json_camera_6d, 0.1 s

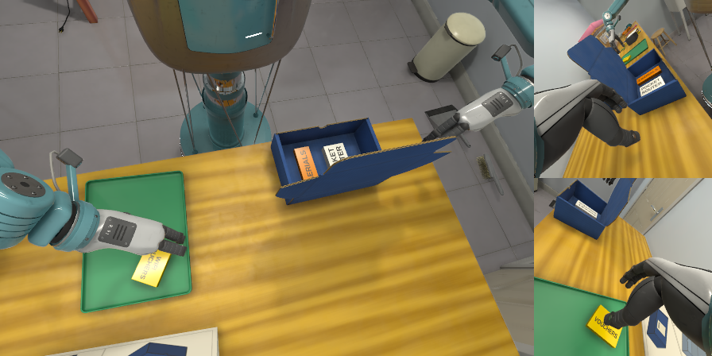R -201 108 482, -9 32 94, 97 26 1, 67, tips 15 6 124, 21 88 126, 4 88 125. L 383 -92 597, -26 40 88, 80 -43 43, 52, tips 15 -13 124, 21 -80 125, 4 -80 126. Base. Camera 1449, 12 -32 -94
{"right": {"position": [-0.201, 0.108, 0.482], "rotation": [0.238, -0.912, 0.334, 0.967, 0.255, 0.008], "gripper": 0.067, "thumb": [0.015, 0.006, 0.124], "index": [0.021, 0.088, 0.126], "middle": [0.004, 0.088, 0.125]}, "left": {"position": [0.383, -0.092, 0.597], "rotation": [-0.545, -0.812, 0.207, 0.798, -0.427, 0.425], "gripper": 0.052, "thumb": [0.015, -0.013, 0.124], "index": [0.021, -0.080, 0.125], "middle": [0.004, -0.080, 0.126]}, "base": [0.000, 0.000, 0.000]}

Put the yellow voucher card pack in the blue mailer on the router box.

{"right": {"position": [-0.229, 0.148, 0.484], "rotation": [0.297, -0.894, 0.337, 0.950, 0.313, -0.005], "gripper": 0.067, "thumb": [0.015, 0.006, 0.124], "index": [0.021, 0.088, 0.126], "middle": [0.004, 0.089, 0.125]}, "left": {"position": [0.383, -0.091, 0.597], "rotation": [-0.545, -0.812, 0.207, 0.798, -0.427, 0.425], "gripper": 0.052, "thumb": [0.015, -0.013, 0.124], "index": [0.021, -0.080, 0.125], "middle": [0.004, -0.080, 0.126]}, "base": [0.000, 0.000, 0.000]}
